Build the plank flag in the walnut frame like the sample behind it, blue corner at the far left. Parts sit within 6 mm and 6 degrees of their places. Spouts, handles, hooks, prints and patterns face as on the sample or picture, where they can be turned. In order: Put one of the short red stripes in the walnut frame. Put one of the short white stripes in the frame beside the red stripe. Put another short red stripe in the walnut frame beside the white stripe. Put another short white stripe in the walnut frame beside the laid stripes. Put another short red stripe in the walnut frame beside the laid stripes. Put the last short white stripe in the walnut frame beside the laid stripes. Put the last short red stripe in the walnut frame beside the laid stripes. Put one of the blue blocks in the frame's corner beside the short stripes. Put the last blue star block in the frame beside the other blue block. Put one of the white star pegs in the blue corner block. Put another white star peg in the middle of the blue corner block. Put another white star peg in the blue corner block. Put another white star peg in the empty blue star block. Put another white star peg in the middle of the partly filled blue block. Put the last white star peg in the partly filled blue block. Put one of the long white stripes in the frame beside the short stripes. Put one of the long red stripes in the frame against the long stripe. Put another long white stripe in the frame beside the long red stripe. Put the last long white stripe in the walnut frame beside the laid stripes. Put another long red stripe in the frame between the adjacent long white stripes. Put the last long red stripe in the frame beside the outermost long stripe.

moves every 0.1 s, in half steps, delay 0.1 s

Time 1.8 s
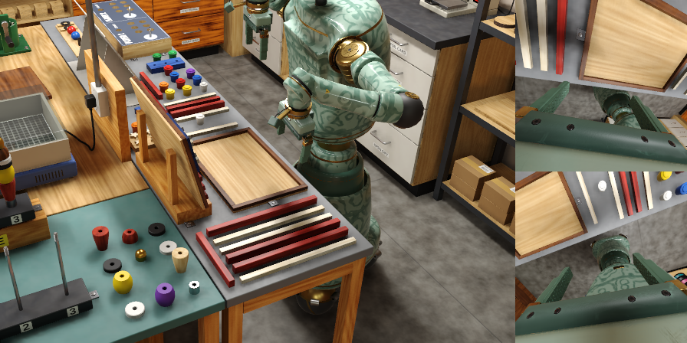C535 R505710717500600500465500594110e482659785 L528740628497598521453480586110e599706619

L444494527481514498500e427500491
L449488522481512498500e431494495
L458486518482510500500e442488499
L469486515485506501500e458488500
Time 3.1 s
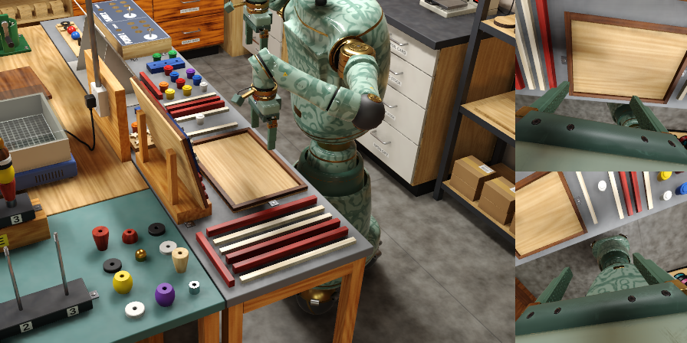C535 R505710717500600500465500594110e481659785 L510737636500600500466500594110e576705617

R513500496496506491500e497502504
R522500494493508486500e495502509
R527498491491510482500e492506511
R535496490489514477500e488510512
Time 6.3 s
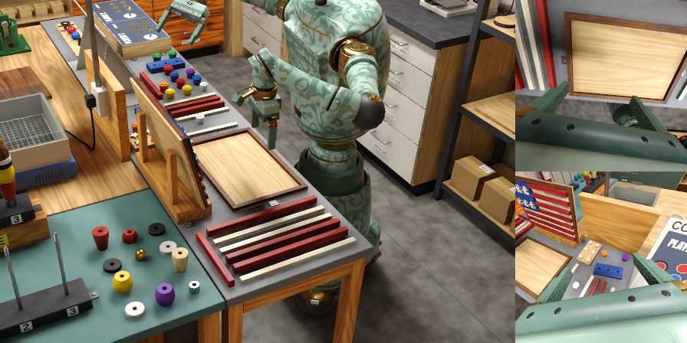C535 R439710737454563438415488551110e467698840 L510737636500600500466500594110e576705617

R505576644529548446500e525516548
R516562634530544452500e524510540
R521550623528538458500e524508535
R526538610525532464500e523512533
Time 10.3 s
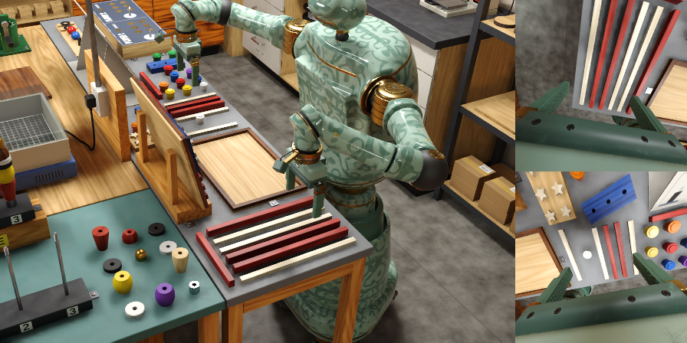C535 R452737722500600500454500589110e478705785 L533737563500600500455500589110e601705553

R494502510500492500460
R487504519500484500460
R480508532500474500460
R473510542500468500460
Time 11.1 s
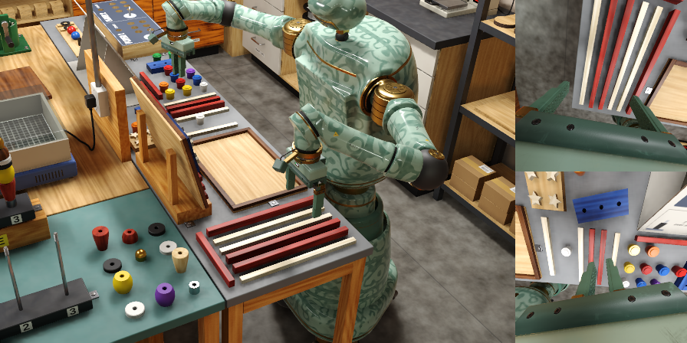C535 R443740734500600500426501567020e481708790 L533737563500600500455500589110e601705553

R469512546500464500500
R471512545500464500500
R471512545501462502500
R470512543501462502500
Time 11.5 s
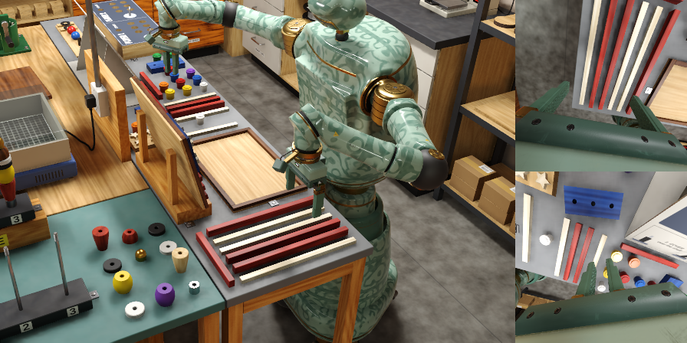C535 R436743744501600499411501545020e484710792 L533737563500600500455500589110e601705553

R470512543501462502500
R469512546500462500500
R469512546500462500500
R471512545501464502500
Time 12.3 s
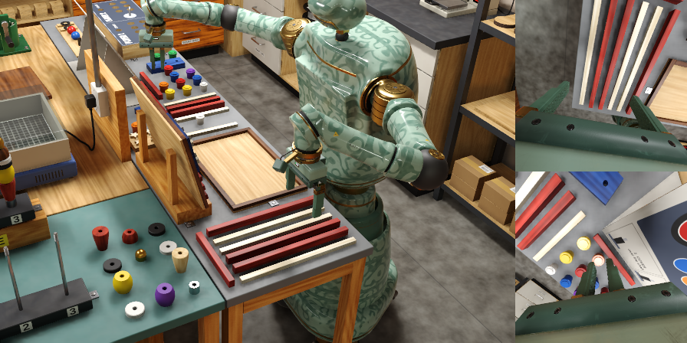C535 R422748763500600500400500490020e485713793 L533737563500600500455500589110e601705553

R470512543500462500500
R470512543500464500500
R473516540501466502500
R477522535501472502500
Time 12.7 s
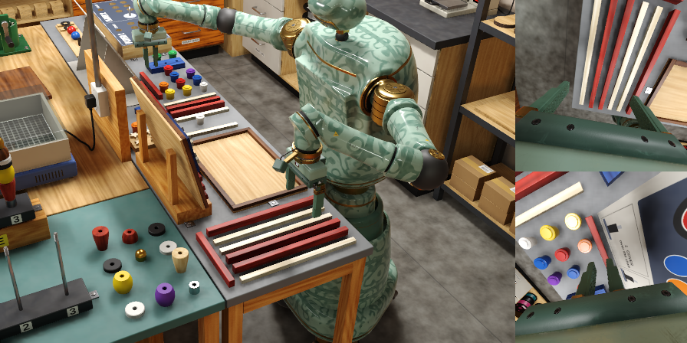C535 R415751772501600499407500464020e483716791 L533737563500600500455500589110e601705553

R487528519501482502500
R496532506
R500524500
R501512502
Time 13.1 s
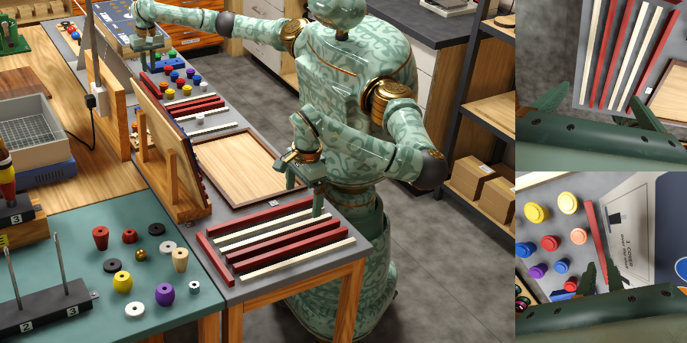C535 R413757776500600500411500454020e482719789 L533737563500600500455500589110e601705553

R501504502
hold
hold
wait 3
R501512497
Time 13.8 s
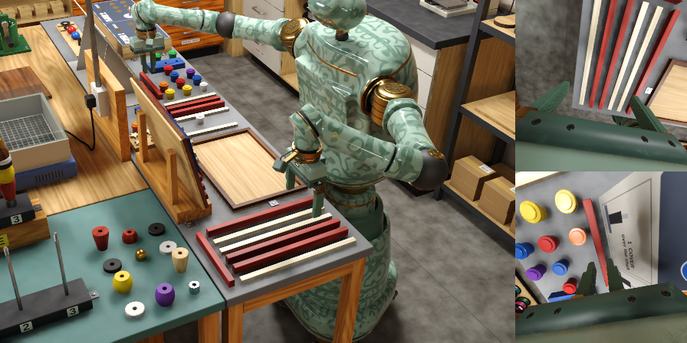C535 R413758776500600500411500454020e482719790 L533737563500600500455500589110e601705553

R501528497
R502538499
R500542500
R500540500
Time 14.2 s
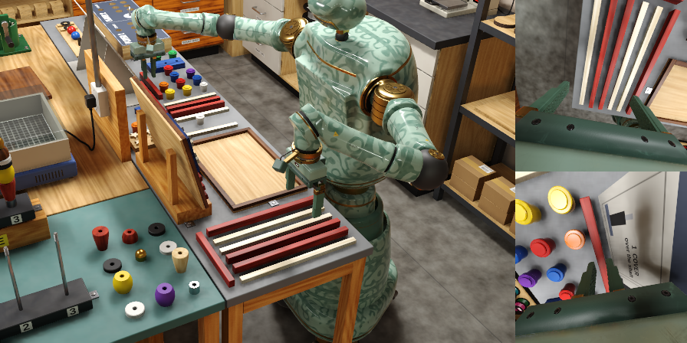C535 R413765776500600500411500454020e483721790 L533737563500600500455500589110e601705553

R502532499
R502518499
hold
R500500500
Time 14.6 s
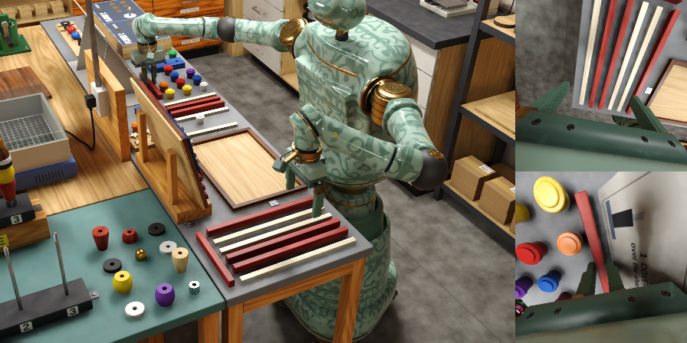C535 R413771775500600500411500454020e484723790 L533737563500600500455500589110e601705553

R500500500500500500480
hold
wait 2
R503498501
R503492501
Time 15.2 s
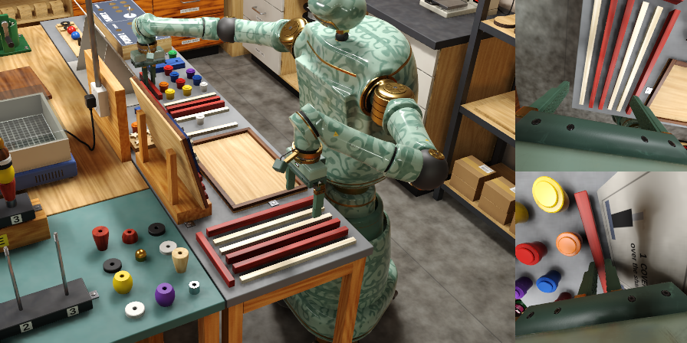C535 R413771775500600500411500454015e483723790 L533737563500600500455500589110e601705553

R501484502
R500474500
R500466500
R504462494
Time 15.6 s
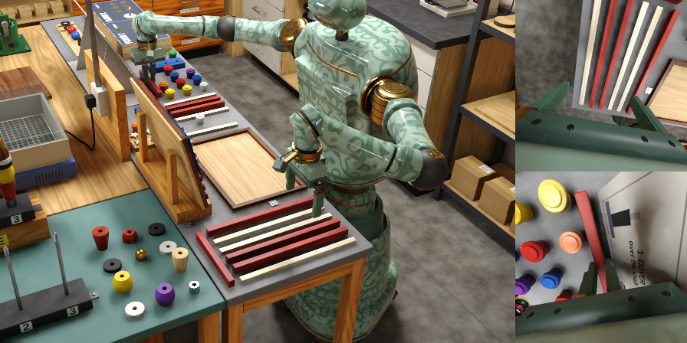C535 R413768775500600500411500454015e483722790 L533737563500600500455500589110e601705553

R508460485
R526470457
R542482426
R552492409
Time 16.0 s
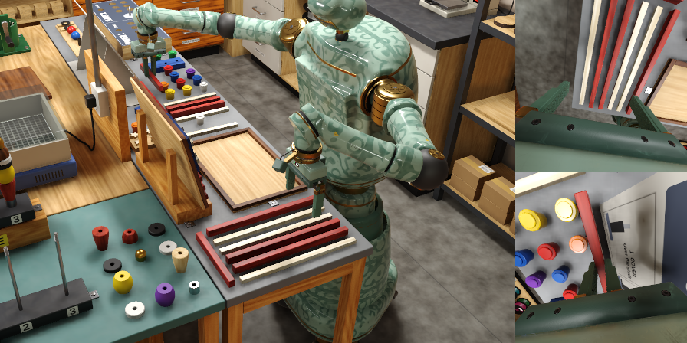C535 R415760771499600500411499454015e484720791 L533737563500600500455500589110e601705553

R554498405
R556500404
R553498403
R553498402
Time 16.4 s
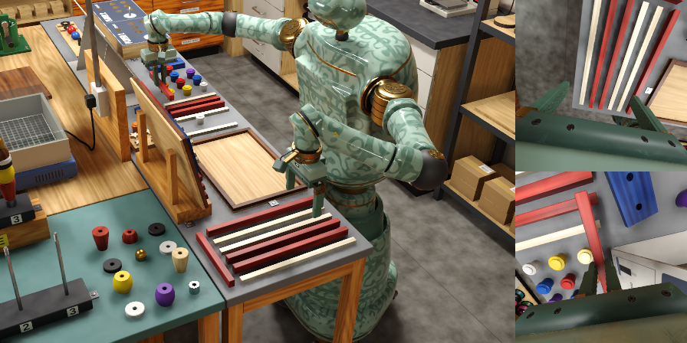C535 R426759752499600501411500454015e485719792 L533737563500600500455500589110e601705553

R553500402
R551500402
R548498401
R546498402e466520448
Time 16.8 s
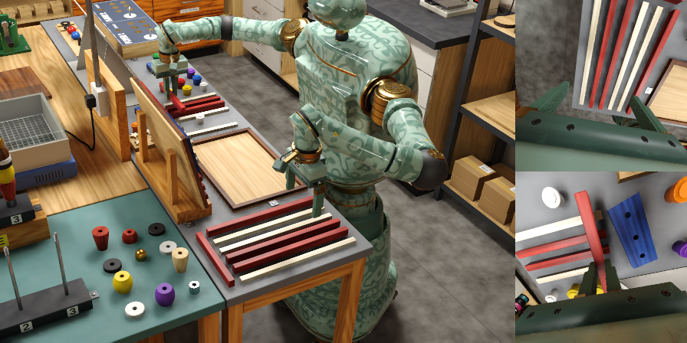C535 R438760731500600500411500454015e480721787 L533737563500600500455500589110e601705553

R545498401e463516442
R543498400e462508434
R541498400e464504429
R540498399e465504422
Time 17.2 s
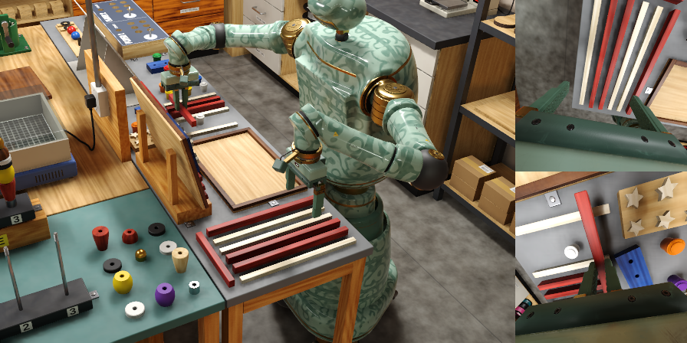C535 R447759710500600501411500454015e473723774 L533737563500600500455500589110e601705553

R537498398e466502416
R536498399e472498414
R535498397e478500408
R535498397e484500406
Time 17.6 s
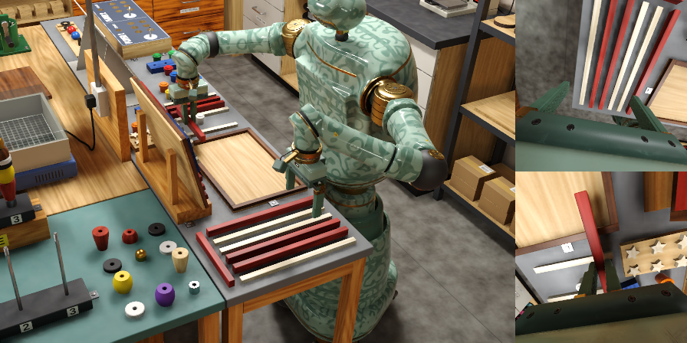C535 R455759688500600501411500454015e466724756 L533737563500600500455500589110e601705552

R536498399e489500403
R536498399e496500404
R533500402
R523508429
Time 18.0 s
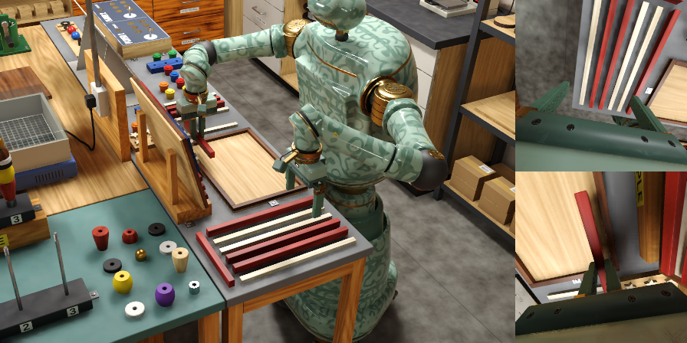C535 R463759666500600501411500454015e463723735 L533737563500600500455500589110e601705552

R514514460
R506514484
R502508495
R501502497
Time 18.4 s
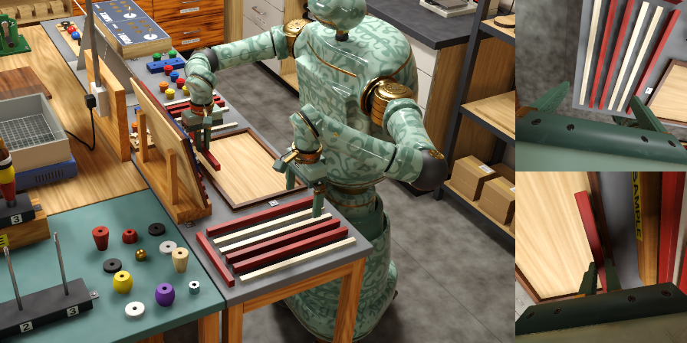C535 R466762655500600500411500454015e465724725 L533737563500600500455500589110e601705552

hold
hold
hold
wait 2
R502510499499498498500
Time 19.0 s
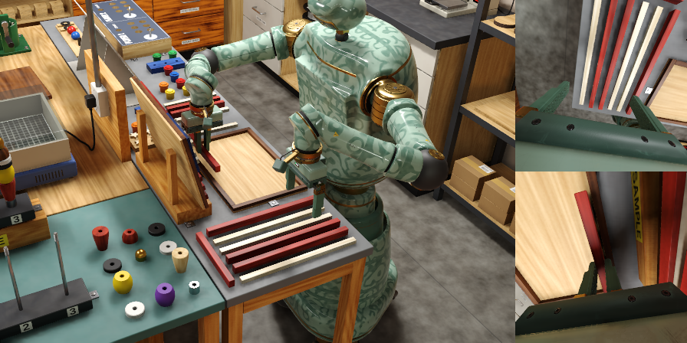C535 R467762655500600500411500454015e465725724 L533737563500600500455500589110e601705553

R502520499
R500526500
R499526503
R495520504
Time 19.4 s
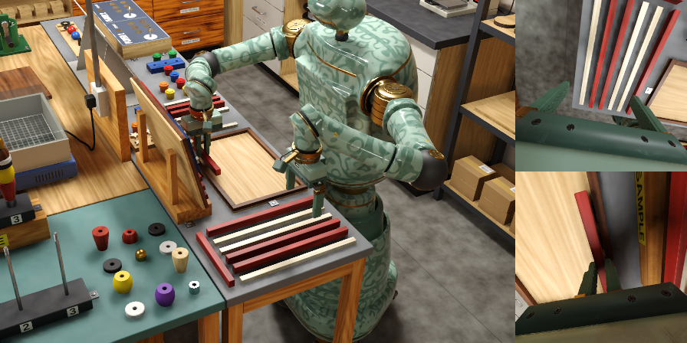C535 R466766654501600500412500453015e466728725 L533737563500600500455500589110e601705553

R492510506
hold
R499500503
R500500500
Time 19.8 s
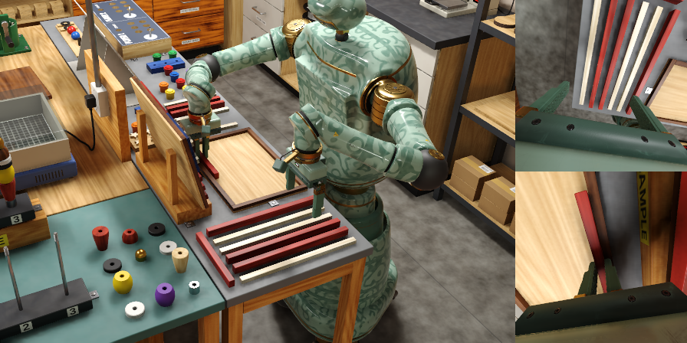C535 R465769655501600500412500453015e466730726 L533737563500600500455500589110e601705553

hold
hold
R500500500500500500510
R500500500500500500505
hold
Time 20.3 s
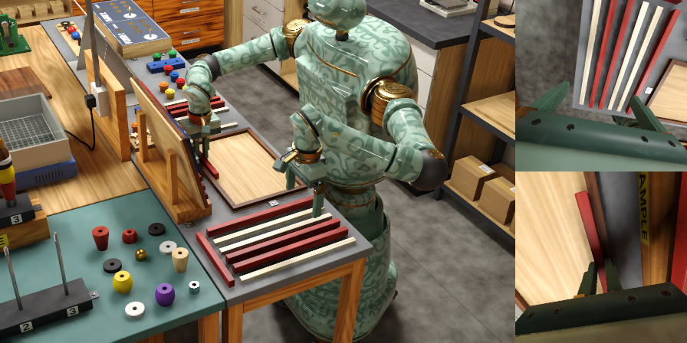C535 R465769655501600500412501453025e466730726 L533737563500600500455500589110e601705553

hold
R501498502
R501494502
R501488502
R500480500
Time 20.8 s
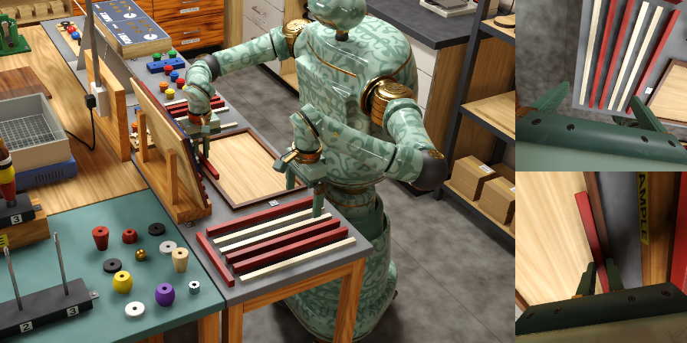C535 R465769655501600500412501453020e466730726 L533737563500600500455500589110e601705553

R501474502500500500507e498488496
R502470504500496500500
R503468510500490500500
R501478521501478502500
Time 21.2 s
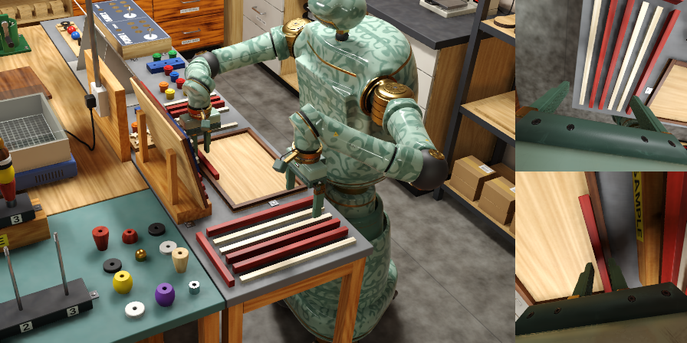C535 R465764656501600500412501452027e466727725 L533737563500600500455500589110e601705553

R500490533500468500500
R503496539500462500500
R504498540500462500500
R503500539500462500500
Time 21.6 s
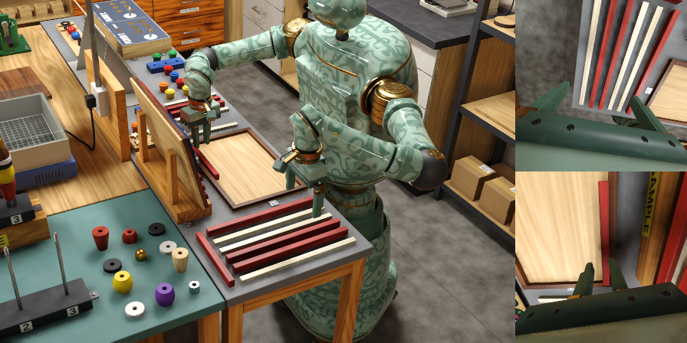C535 R465761662500600500424500435027e465726731 L533737563500600500455500589110e601705553

R503500539500462500500
R503500539500460500500e499500536
R503500539500460500500
R503500539500462500500
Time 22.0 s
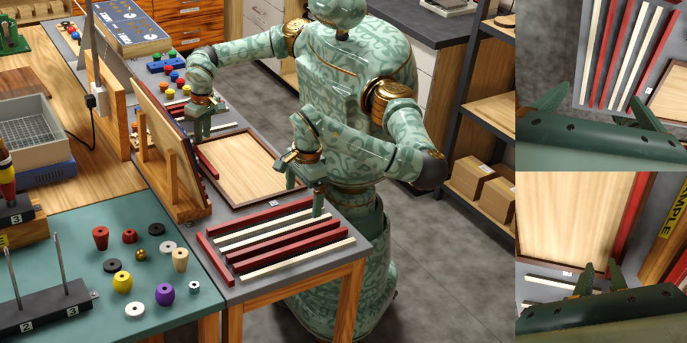C535 R466761670500600500446500416027e465728739 L533737563500600500455500589110e601705553

R503500539500462500500e502496537
R503500539501462502500
R503500539501462502500
R503500539502460499500
